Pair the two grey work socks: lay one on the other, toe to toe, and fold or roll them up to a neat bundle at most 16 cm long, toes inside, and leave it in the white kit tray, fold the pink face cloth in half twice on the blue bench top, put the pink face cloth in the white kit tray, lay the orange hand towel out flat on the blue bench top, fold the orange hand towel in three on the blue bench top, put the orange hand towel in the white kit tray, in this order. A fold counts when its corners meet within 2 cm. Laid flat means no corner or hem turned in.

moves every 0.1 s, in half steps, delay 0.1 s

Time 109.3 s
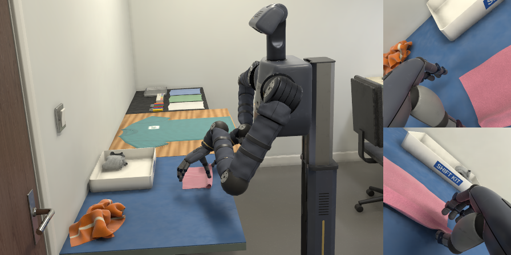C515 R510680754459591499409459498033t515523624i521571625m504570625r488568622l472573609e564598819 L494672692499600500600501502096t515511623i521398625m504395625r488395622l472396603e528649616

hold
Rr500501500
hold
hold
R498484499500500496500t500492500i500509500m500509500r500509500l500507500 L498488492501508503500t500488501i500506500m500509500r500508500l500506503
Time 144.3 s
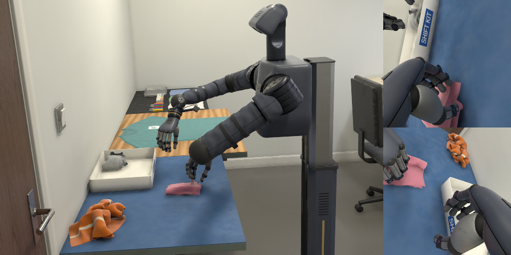C515 R469657747497600492455491411039t515521624i521575625m504576625r487575621l472577609e545599815 L497679708472592472575503434029t515475624i522429626m504432625r488432622l472430609e502625630

Rt500497500i499500500 L499490497503500499500t500508500i500494499m500492500r500491500l500491500
Rt500498500i500501500 L499472495504500498500i500492500
R505500496500504500500i500501500 L496460479507500495500m500493500
R508498491502510501500 L492456454512504491500
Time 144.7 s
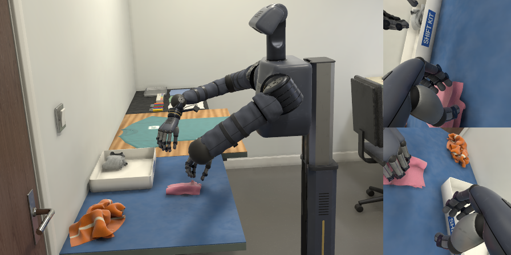C515 R469657747497600492455491411040t515520624i521574625m504575625r487575621l472577609e546599815 L497675708473593474575503434041t515481624i521425625m504425625r488424622l472422609e501623626

R512498488503514499500 L489454431518508490500e490466390
R513496486503516499500 L487452416519510488500e501458368
R516498481503520499500 L485452410520510486500e516452361
R521500475503524499500 L484458412517508487500
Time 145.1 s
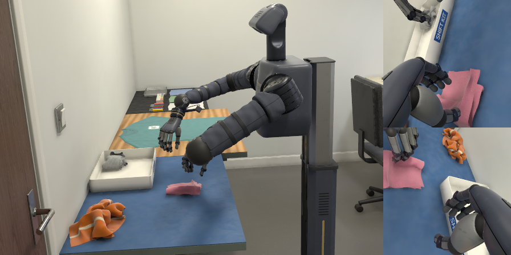C515 R472656745496600494445493417040t515519624i521575625m504575625r487575621l472577609e547597816 L495665692480597487572506431043t515482624i521424626m504424625r488423622l472421609e502614599

R524502470501528498500 L483468423513508489500
R527504465501532498500 L485478435511508493500
R527506462502534497500 L486488445509506493500
R527506462502536497500 L484492449506504494500
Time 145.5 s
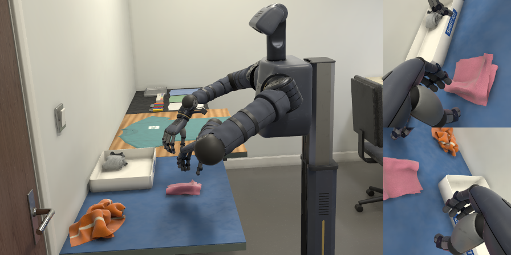C515 R477657738497600496428495431040t515519624i521575625m504575625r487575621l472577609e548599816 L492659677487599499568508427044t515482624i521424626m504424625r488423622l472421609e511606577

R525506461502536497500 L484492451505504496500e536466442
R526506460502536497500 L486494452506504497500e538464448
R526506460503536499500 L484494451507504495500e540466452
R525508461503534499500 L485494450506506494500
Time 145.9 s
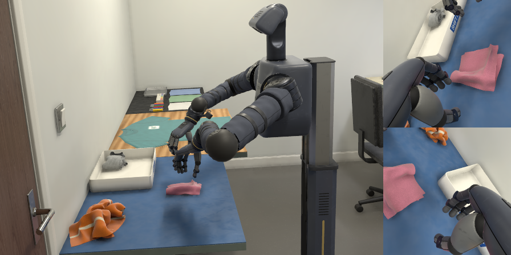C515 R483659729498600498412498453040t515519624i521575625m504575625r487575621l472577609e544608812 L488657666490599504566510425044t515482624i521424625m504424625r488423622l472421609e519598565

R526512460502534497500 L486492452505504496500
R527518458502534497500 L486492457504502498500
R528528456501534498500 L489494463504502498500
R525536457500530500500 L491496472
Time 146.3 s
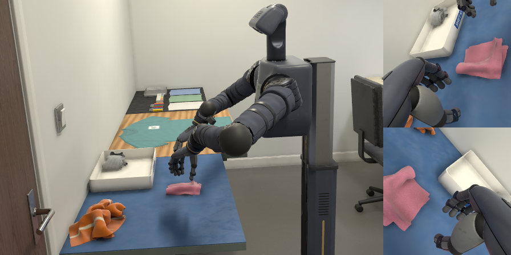C515 R489662720500600500403500478040t515519624i521575625m504575625r487575621l472577609e538622802 L485656656493599508564511424044t515482624i521424626m504424625r488423622l472421609e527593558

R523540460500526500500e486558445 L493498480
R519538467501522498500 L496498486
R513526478501514498500 L498498492
hold
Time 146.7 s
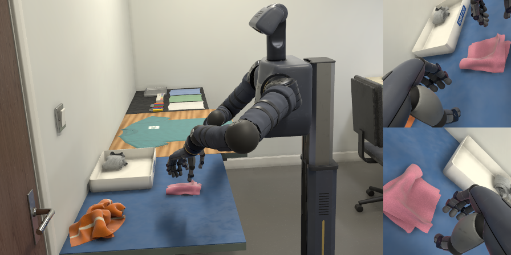C515 R493669713500600500400500495040t515519624i521575625m504575625r487575621l472577609e536631793 L484655652493599508563511423044t515482624i521424626m504424625r488423622l472421609e530591556

R503502499
hold
R500500500
R497510498502500501500t500501500r500496500l500496500
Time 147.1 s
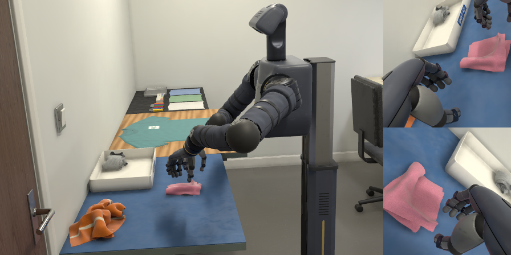C515 R494671712500600500400500498040t515519624i521575625m504575625r487575621l472577609e536633791 L484655652493599508563511423044t515482624i521424626m504424625r488423622l472421609e530591556

R493528496505500503500t501506500i500497500m500498500
R493540496505500503500t500503500m500497500r500497500
R492540498503500502500t500504500i500498500m500499500
R496536500503500502500t500509498i500495499m500497499
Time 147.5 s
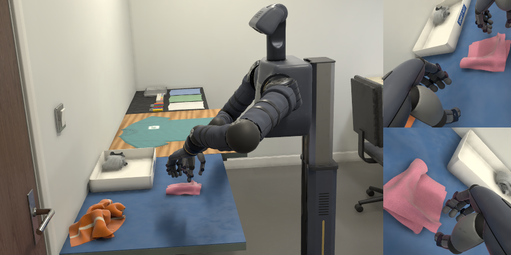C515 R493677711499600503400499498034t515523624i521572625m504572625r487571621l472573609e537635789 L484655652493599508563511423044t515482624i521424626m504424625r488423622l472421609e530591556

R500532500t500502500i500499500m500499500
R500524500t501507499i500496500m500497500
Rt500495501i500501501m500499501
hold
